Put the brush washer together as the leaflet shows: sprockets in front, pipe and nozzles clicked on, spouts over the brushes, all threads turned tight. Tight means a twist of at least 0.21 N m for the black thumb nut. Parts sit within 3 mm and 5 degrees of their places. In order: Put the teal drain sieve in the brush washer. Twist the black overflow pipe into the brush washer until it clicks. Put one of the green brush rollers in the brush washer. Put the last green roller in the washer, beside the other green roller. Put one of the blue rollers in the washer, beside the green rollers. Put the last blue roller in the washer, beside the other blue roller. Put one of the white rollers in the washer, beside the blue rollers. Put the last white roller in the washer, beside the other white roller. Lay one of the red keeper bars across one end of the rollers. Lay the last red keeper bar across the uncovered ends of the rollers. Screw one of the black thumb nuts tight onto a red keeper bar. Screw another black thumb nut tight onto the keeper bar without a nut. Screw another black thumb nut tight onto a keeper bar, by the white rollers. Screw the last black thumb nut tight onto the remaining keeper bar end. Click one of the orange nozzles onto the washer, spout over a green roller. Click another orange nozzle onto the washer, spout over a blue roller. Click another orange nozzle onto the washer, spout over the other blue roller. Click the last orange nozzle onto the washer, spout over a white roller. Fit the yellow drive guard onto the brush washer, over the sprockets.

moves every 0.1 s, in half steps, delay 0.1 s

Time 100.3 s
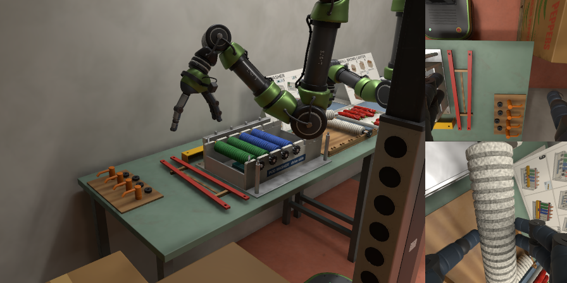C523 R611641668475583550465444575039t500473644i512529647m488529646e660592578 L487594512500600500420499440126t500575645i512426647m488426647e568593514

R449458453521420477500
R447460452519420476500
R444460453519420476500
R444462453519420476500
R443466451518420475500
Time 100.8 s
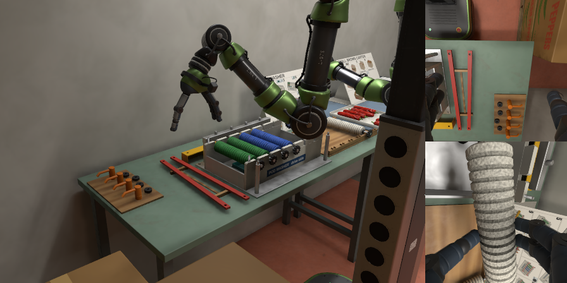C523 R599634659462581544424445535039t500473644i512529647m488529646e664592577 L487594512500600500420500440126t500575645i512426647m488426647e568593514

R441468450516420474500
R439472449511420474500
R436476448509420474500
R434484447504420471500
R432494446499422469500
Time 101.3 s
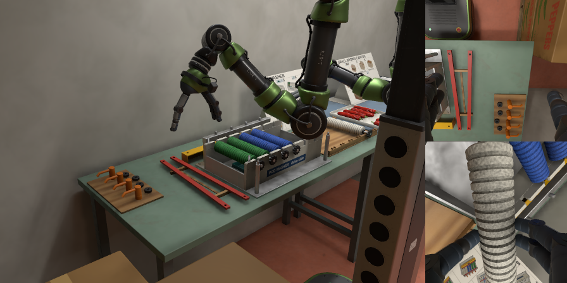C523 R587629649457586528410461483039t500473644i512529647m488529646e663592581 L487594512500600500420499440126t500575645i512426647m488426647e568593514

R437510450493426466500t500528489i500473491
R442524457488432464500
R455534467484442462500
R467538477482452461500
R477536483480462465500
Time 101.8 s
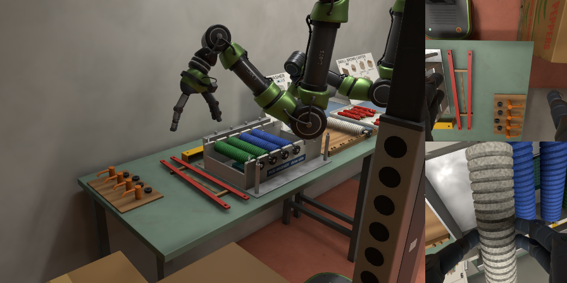C523 R576634640473596504419480445039t500473644i512529646m488529646e651593588 L487594512500600500420500440126t500575645i512426647m488426647e568593514

R485534489481470470500
R492530494484478477500
R497528497489486484500
R501518498
R503508499
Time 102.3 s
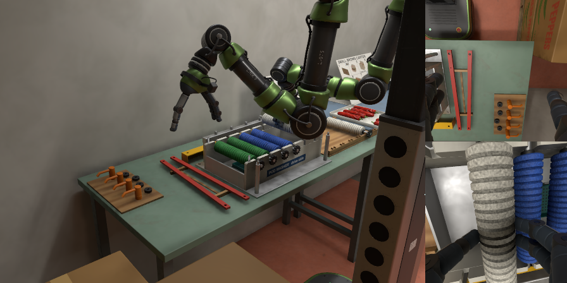C523 R574641638490599491425486435039t500473644i512529646m488529646e643592592 L487594512500600500420500440126t500575645i512426647m488426647e568593514

hold
R503498499
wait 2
R503512499
R504526500
R504540500
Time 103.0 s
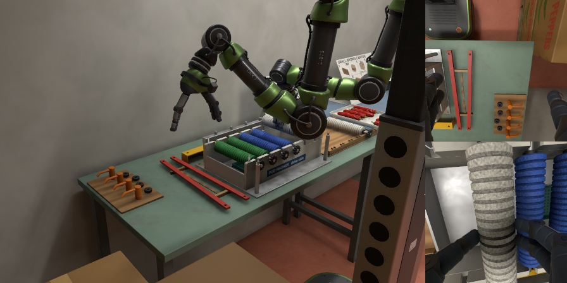C523 R574643638490599491425487435039t500473644i512529646m488529646e643592592 L487594512500600500420500440126t500575645i512426647m488426647e568593514

R504546500
R504544500
R503540499500498500500
R503530499
R502522501
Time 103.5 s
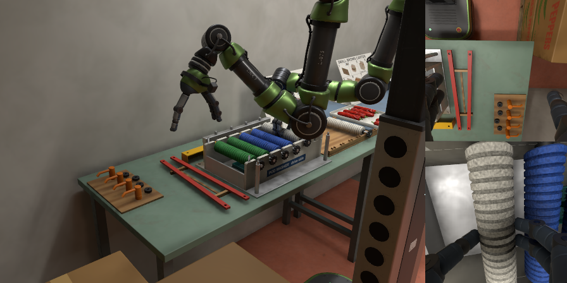C523 R574652638490599491426487435039t500473644i512529646m488529646e643592592 L487594512500600500420500440126t500575645i512426647m488426647e568593514

hold
hold
R503500499
hold
hold
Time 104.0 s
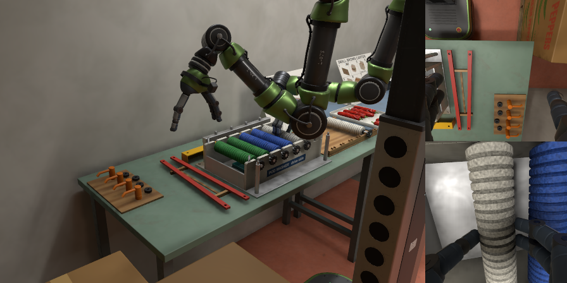C523 R574654638490599491426487434039t500473644i512529646m488529646e643592592 L487594512500600500420500440126t500575645i512426647m488426647e568593514

R502496501
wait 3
R503500499t500517495i500483495m500484496
R503502499t500503500i500497500m500497500
Rt500499500i500501500m500501500
Rt500498500i500503500m500503500
R503504497t500497500i500503500m500503500
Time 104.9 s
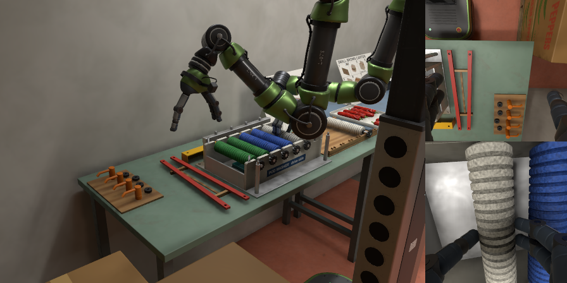C523 R574654639490599491426487434044t500470645i512531647m488531646e643592592 L487594512500600500420500440126t500575645i512426647m488426647e568593514

Rt500497500i500503500m500503500
hold
Rt500497500m500501500
hold
Rt500497501m500501500
R502498501
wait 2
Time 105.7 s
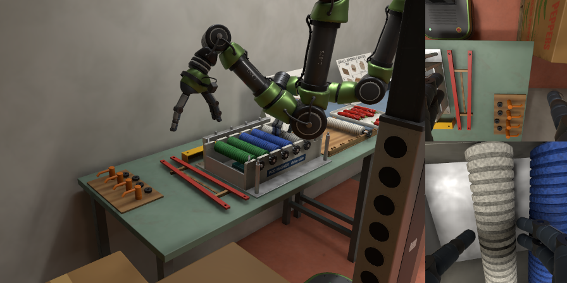C523 R574655638490599491426487434053t500464646i512534647m488534646e643592592 L487594512500600500420500440126t500575645i512426647m488426647e568593514

hold
R503490499
R503470499
R512452507
R536442527
R568444550501502498500
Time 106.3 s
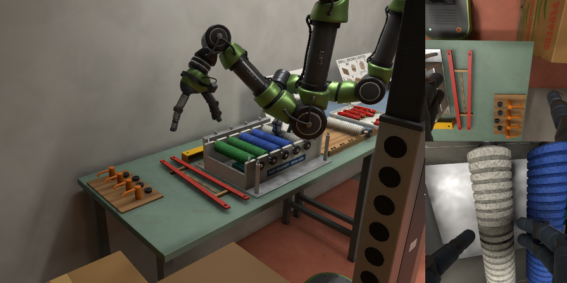C523 R575650639490599491426487434053t500464646i512534647m488534646e644592592 L487594512500600500420500440126t500575645i512426647m488426647e568593514

R597456573
R616468589503500497500
R629482599504500495500
R632492602
R634500603505500493500
